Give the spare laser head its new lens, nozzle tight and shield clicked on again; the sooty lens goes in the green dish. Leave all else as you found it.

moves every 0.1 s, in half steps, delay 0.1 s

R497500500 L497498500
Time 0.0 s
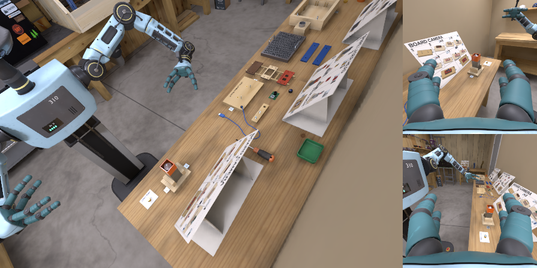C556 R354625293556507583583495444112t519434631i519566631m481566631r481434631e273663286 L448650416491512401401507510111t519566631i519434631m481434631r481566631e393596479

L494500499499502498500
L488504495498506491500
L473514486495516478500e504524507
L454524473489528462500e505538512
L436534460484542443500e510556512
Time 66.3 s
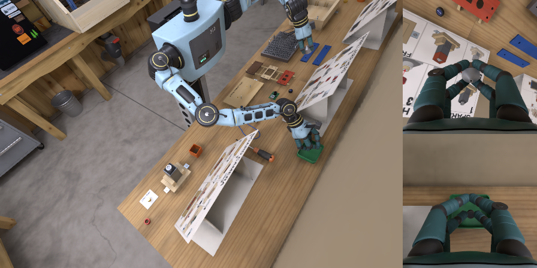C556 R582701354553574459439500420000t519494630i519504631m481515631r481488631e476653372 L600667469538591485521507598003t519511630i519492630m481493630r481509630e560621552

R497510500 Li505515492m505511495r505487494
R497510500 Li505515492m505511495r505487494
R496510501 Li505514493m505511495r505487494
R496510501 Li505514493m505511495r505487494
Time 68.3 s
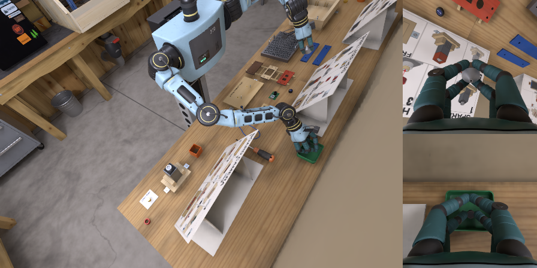C556 R582707354553574459439500420000t519494630i519504631m481515631r481488631e476655374 L599667469538591485521507598003t519511630i519492630m481493630r481509630e560621552

Li505514493m505511495r505487494
Rt500508496i500486492r500516493 Li505514493m505511495r505487494
Rt500502498i500494496m500489496r500510496 Li505514493m505511495r505487494
Rt500493500i500506499m500498499r500499499 Li505514493m505511495r505487494
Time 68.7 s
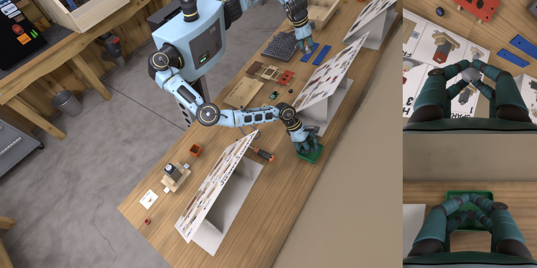C556 R582707354553574459439500420000t519493630i519504630m481515631r481488631e476655374 L599667469538591485521507598003t519511630i519492630m481493630r481509630e560621552

Rt500488501i500514501m500504500r500493500 Li505514493m505511495r505487494
Ri500514501m500505500r500493500 Li505514493m505511495r505487494
Ri500510501m500505500r500493500 Li505514493m505511495r505487494
Rm500502500r500497500 Li505514493m505511495r505487494
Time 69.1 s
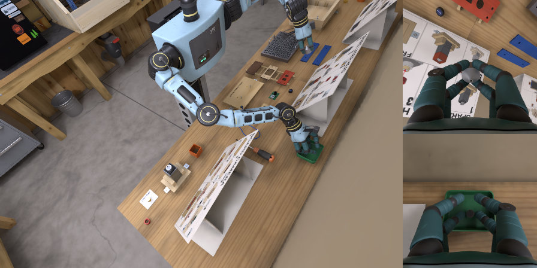C556 R582707354553574459439500420018t519482631i519516631m481518631r481482631e476655374 L599667469538591485521507598003t519511630i519492630m481493630r481509630e560621552

R496498501 Li505514493m505511495r506487494
R496494501t500499500 Li505514493m505511495r506487494
R494474502 Li505514493m505511495r506487494
R489454506501498502500 Li505514493m505511495r506487494
R473438517501494504500 Li505514493m505511495r506487494
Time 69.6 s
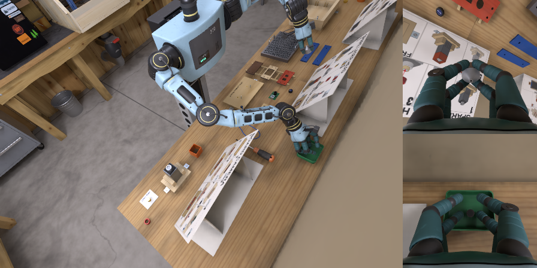C556 R582706354553574459439500420023t519480631i519519631m481520631r481480631e476655374 L599667469538591485521507598003t519511630i519492630m481493630r481509630e560621552

R454430532504490507500 Li505514493m505511495r506487494
R437420546503484510500e456484453 Li505514493m505511495r506487494
R426412555506480513500 Li505514493m505511495r506487494
R422406562504478515500 Li505514493m505511495r506487494
